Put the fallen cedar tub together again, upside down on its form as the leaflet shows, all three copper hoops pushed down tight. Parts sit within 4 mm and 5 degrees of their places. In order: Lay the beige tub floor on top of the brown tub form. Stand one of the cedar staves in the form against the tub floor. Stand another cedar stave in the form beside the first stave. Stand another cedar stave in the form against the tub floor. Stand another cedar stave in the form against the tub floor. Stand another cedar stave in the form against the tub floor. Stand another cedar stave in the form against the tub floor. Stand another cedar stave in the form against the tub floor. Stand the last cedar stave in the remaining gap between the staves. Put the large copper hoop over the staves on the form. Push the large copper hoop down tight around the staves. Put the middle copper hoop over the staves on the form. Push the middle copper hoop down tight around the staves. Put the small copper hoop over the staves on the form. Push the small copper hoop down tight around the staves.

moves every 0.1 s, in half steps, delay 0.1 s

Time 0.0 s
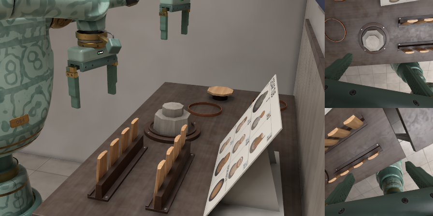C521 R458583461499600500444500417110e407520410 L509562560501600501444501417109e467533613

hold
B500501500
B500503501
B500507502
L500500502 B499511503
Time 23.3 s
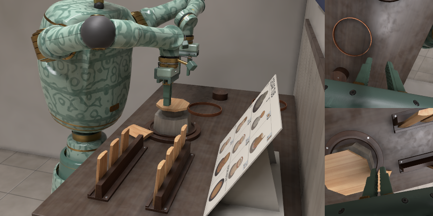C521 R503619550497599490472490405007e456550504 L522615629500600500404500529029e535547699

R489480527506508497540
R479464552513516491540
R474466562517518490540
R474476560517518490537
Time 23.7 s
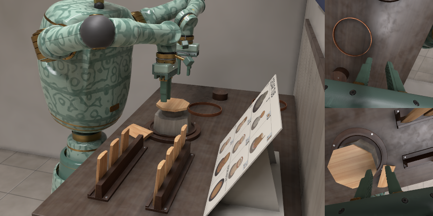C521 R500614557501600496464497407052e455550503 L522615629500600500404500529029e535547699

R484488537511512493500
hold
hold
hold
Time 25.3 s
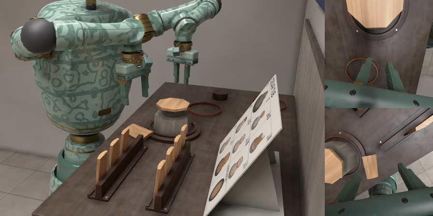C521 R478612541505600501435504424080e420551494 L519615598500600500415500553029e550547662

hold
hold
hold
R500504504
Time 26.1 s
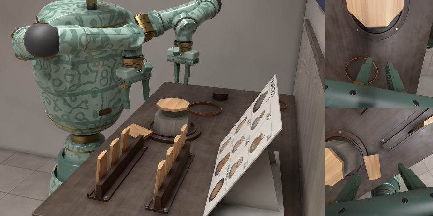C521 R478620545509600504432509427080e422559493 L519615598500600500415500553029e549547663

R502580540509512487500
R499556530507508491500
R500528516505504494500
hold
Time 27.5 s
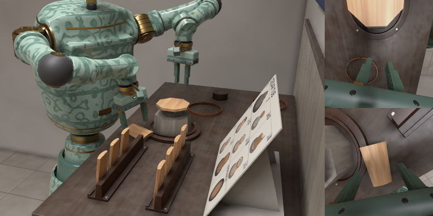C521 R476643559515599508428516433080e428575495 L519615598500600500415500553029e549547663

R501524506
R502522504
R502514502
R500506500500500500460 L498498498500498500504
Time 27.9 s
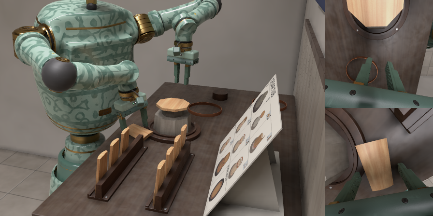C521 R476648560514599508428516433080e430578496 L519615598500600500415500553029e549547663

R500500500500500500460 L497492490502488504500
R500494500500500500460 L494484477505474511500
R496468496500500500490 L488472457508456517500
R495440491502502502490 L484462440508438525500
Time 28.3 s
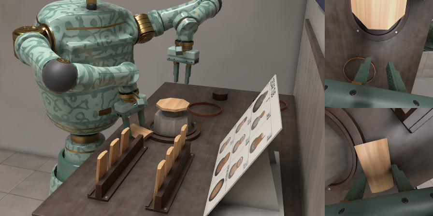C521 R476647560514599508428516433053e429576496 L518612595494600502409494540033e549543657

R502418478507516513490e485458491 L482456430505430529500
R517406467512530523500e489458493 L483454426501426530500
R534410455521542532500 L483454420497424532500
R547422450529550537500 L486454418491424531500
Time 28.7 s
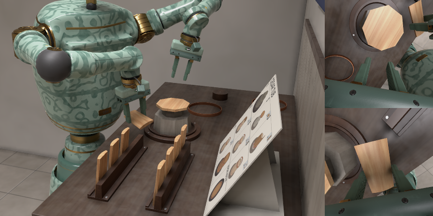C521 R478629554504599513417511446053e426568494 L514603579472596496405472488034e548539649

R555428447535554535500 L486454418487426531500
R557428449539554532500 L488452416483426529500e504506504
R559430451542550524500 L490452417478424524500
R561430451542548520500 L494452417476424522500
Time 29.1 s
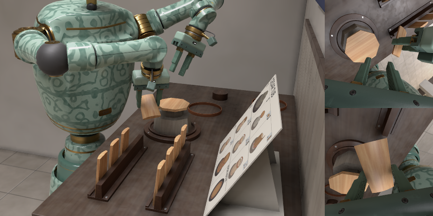C521 R491613543490590542401496484053e428566495 L511593560461586467435449444034e548538649

R554436455541542514500 L495454425474432518500
R550444461535536507500 L498460436475440512500
R537460471526526502500 L498470454481456506500e483468492
R524476482516516500500 L498480474488474503500
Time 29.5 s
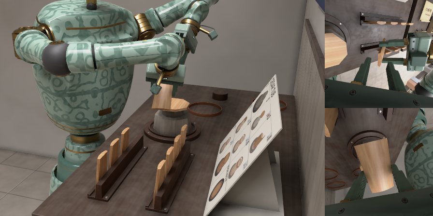C521 R502599533498573568401487511053e431567497 L511583544475574437473433431033e544530647

R511490493508508501500 L499492490
L498498500496498500500
L498498502
R500500500
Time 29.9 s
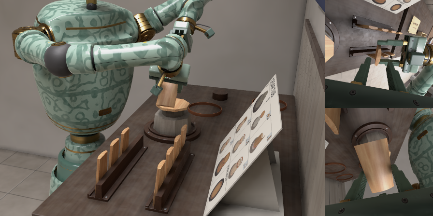C521 R505597531502569572402486515053e432567497 L511582542480571432479429432033e543529647

L500500500500500500500
L500500500
L498502500
L493510491502500500500
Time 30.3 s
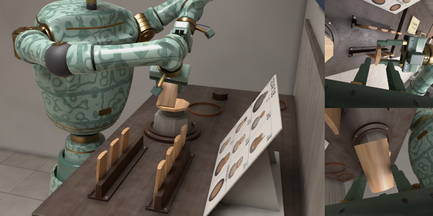C521 R505597531502569572402486515053e432567497 L511582542480571432479429432033e543529647

L488522483504500500500
L490524479
L492522479
L494518483500500498500
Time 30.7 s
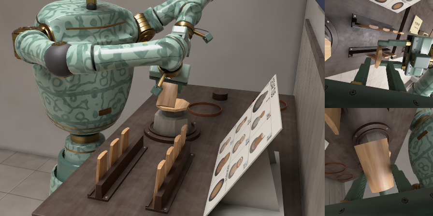C521 R505597531502569572402486515053e432567497 L509586538479572434479431431033e542529640

R498498502 L493516487
L495510491
L498502496500498500473
hold
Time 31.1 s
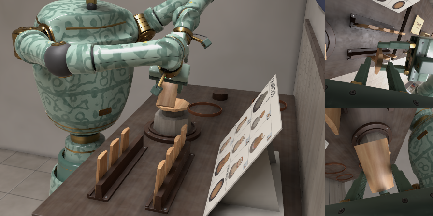C521 R505597531502569572402486515053e432567497 L508590535480572434479431431033e542528637

L500498502500500500500
hold
R500500500500500500527
L500500502500500500496
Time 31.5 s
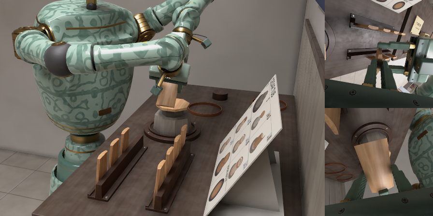C521 R505597531502569572402486515053e432567497 L508589535480572434479431431010e542528637

hold
L498498500
R498494498 L498498500
R498478478498504500500
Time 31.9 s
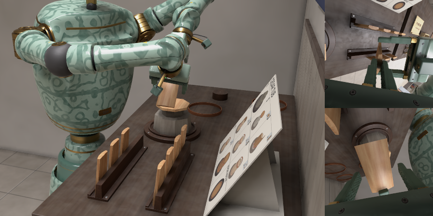C521 R505597531502569572402486515080e432567497 L508589535480572434479431431010e542528637

R496464457496512500460
R492476453488536503460
R490498457477564506465 L498502502502500498500
R487514465475576510500 L495518512516500496500
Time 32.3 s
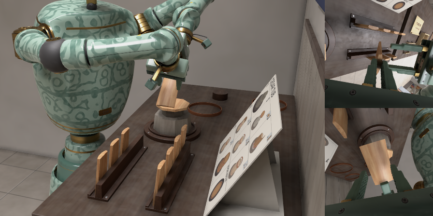C521 R504593524510573568405486529040e427564495 L508590535480572434479431431010e542528637

R485522472477578512500 L494538524533500491500
R484528478478578516500 L493558535550500485500
R482530480480578520500e463494488 L490572545560500482500
R478530480484578523500 L490580547560500482500e468496417
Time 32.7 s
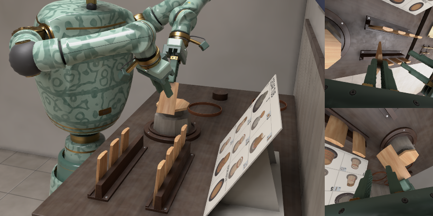C521 R501598517536587535445489583030e410564488 L506600541487590458474456414010e536524626

R478528480488578525500 L492580541554500483500e481520420
R476528482489576527500 L497570530533500489500e497534442
R473530483493576528500 L500558518516500496500e505532466
R471528487497576528500 L501532510
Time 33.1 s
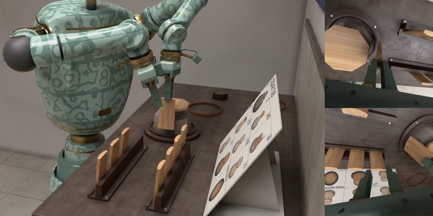C521 R495605512529595506502493600030e410560488 L505617549497599489472489405010e534530613

R471528489501574528500
R471526489505574529500 L498498500
R473524491508568525500
R478520494506552519500
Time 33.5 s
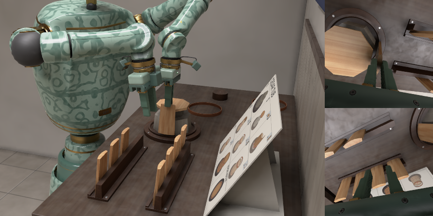C521 R489612509508600497556498582030e415559490 L505619549497600491471490405010e535530612

R486512499505534513500
R494504501503516506500
hold
R498500500
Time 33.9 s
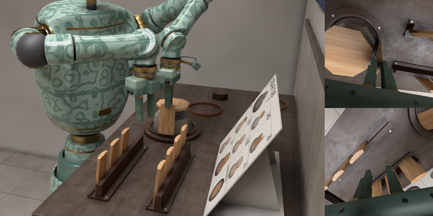C521 R487614509500600500573500568030e417559490 L505619549497600491471490405010e535530612

hold
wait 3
L498498502
R498498502
hold
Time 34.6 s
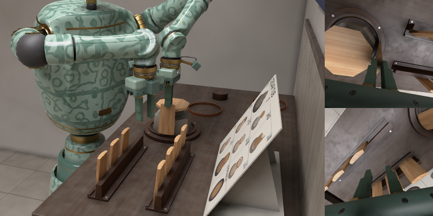C521 R487614509500600500573500568030e416560490 L505619549497600491471490405010e535530612

hold
hold
R499496490500522500504 L501502510502502496500
R498492480498544502500 L502504518
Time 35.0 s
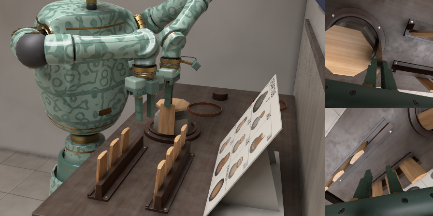C521 R487614508500600500578500563032e416560490 L505619550498600491471491405010e534530612

R497490472498562504500 L501510514500500498500
R499490470497570506500 L501514506498500500500
R498492474498562504500 L500512502
R498492480498546504500 L500506502498500500510
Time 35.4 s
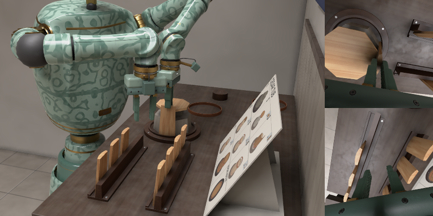C521 R486612502496600499598504521034e417559490 L505622552499600491470491405010e535531613

R497494490500524502500 L500502502498500500506
L500496504500502500510
L503476514502514500500
R500500500500500500500 L506454527502530500500
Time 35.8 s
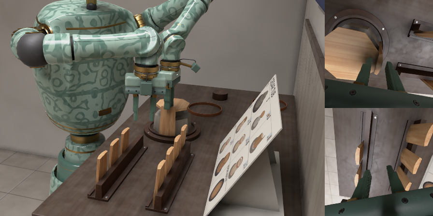C521 R486611500495600499599505510034e417559491 L506620553498600491466491406030e536530615

R500498502 L512442547502552500500
L518444564504572498500
L523462576504580498500
L523484580504580498500
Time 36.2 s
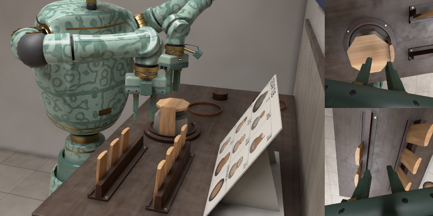C521 R486611500495600499599505509034e417559491 L510609566496600494426493433030e542531631

L520508568504566498500
L514520547504550498500
L506514525502526498500
L501504508502508498500
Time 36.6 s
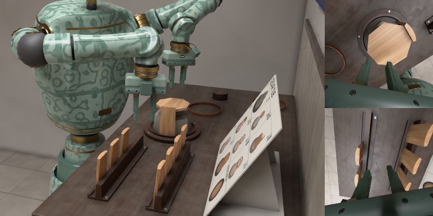C521 R486611500495600499599505510034e417559491 L513612576495600497407495464030e547537640

hold
hold
B500500501
B500500510
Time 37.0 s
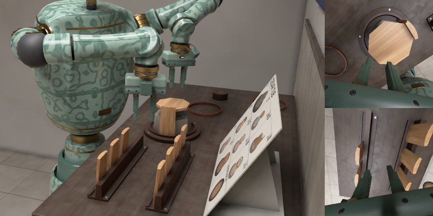C521 R486611500495600499599505510034e417559491 L513612577496600498406496465030e547537640

B500500527
B499500544
B499500555
B499501559
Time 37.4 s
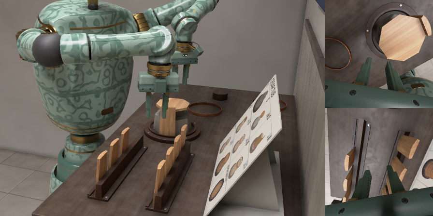C521 R500611510495600499598505522034e432559492 L518612589496600498411496454030e544537655

B499501555
B499500543
B499500529
hold
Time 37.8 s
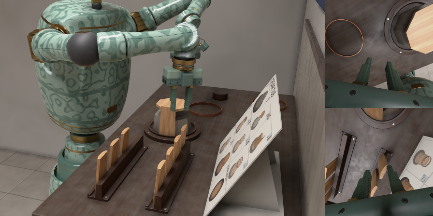C521 R514611522495600498594506535034e450559495 L521612603497600497418496442030e537537673

hold
hold
hold
hold
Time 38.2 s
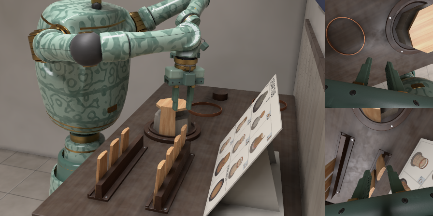C521 R514611522495600498594505535034e450559495 L521612603497600497418496442030e537537673

R501504492500520502500 L500500518500518500500
R504512480500544504500 L500502538500538498500
R508518475500562504500 L502506560500558498500
R511520471499570506500 L505508575500574496500
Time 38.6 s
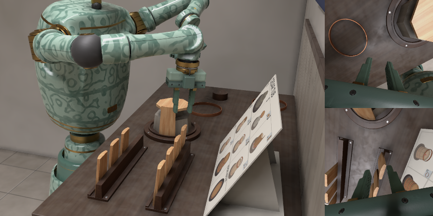C521 R515614519492600500600508506034e450562496 L521612611497600498406497466030e537541681

R508518475500560504500 L505508579500580496500
R504514482502544504500 L503506575502578496500
R501506490502524502500 L503504558502562496500
R500500496500508500500 L500504540500540498500
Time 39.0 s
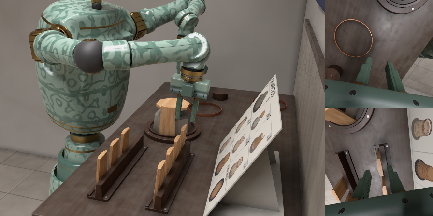C521 R517617515489599504595511472034e452565496 L522614626500600500402500520030e534551697

L500502520500520500500
L499500506
hold
hold
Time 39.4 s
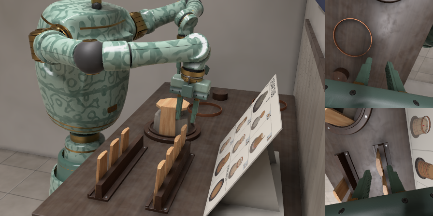C521 R517617514490599504595511472034e452565496 L523614629500600500404500529030e533553700

R496512500
R494526499
R494530497
R496526498500498500500
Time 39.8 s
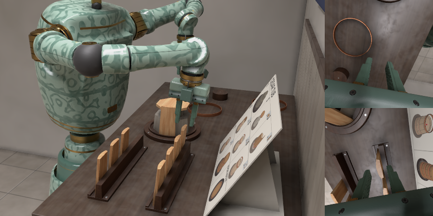C521 R516622514490599504595511472034e451567495 L523614629500600500404500528030e533552700

R498516500
R498506502498500500475
hold
hold
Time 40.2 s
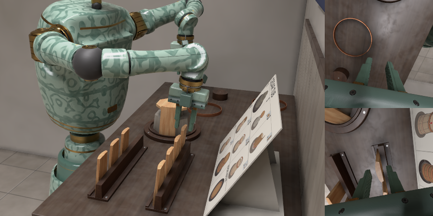C521 R516624514490599503595511472011e451569495 L523614629500600500404500528030e533552700

hold
R498494500
R498470502500498500497
R495444510500494500506
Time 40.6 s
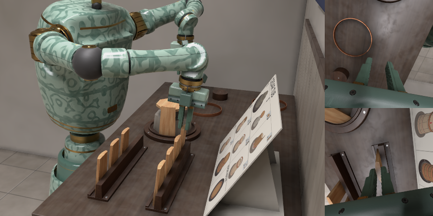C521 R516621514490599503596511473011e451567495 L523614629500600500404500528030e533552700

R478442542500480500500
R461454577500464500500
R451470596502454500500
R448484602502452502500
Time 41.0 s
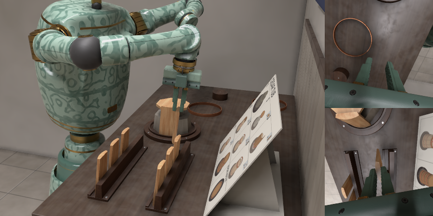C521 R508611528490600500599510496011e449561495 L523614629500600500404500528030e533552700

R448492604500450502500
R448498604502450500500
R450508604502452500500
R455520594502456502500
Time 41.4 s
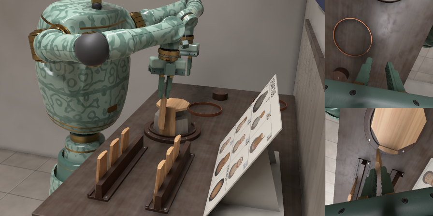C521 R499611548491600497595510529011e452560497 L523614629500600500404500528030e533552700

R472536568502470502500
R486546539502482500500
R495530516
R497510506
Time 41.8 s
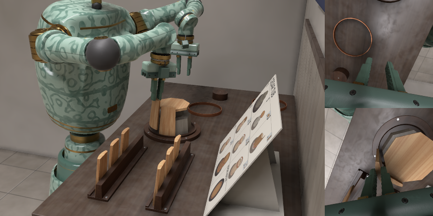C521 R493619560491599495587510548011e459565502 L523614629500600500404500528030e533552700

hold
hold
R506502501500500498500
R512506501
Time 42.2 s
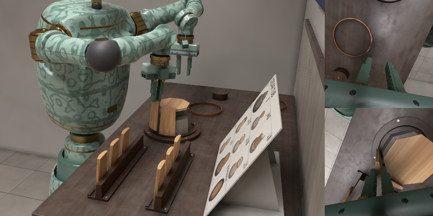C521 R494619561491600496587510548011e459565502 L523614629500600500404500528030e533552700

R508510501
R504514500
R502512500498500502500
R500508500498500502510
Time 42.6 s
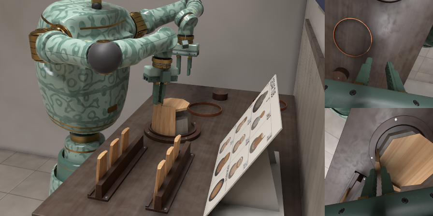C521 R495622561491599495587510547011e460566503 L523614629500600500404500528030e533552700

R500502502500500502505
hold
hold
R498496498500498498518
